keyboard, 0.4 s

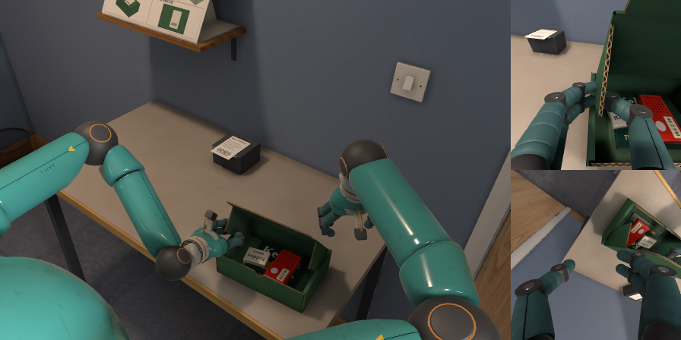R 203 615 628, 11 93 35, -99 12 -2, 60, tips 0 -39 145, 12 38 146, -12 37 147. L -38 774 769, 49 37 79, 85 -2 -52, 0, tips 0 9 144, 12 -4 145, -12 -5 146. Base. Camera 871, 1 61 79, 100 -2 0

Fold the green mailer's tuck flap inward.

R> a38 r15 w33 k7 q21 l4 x1
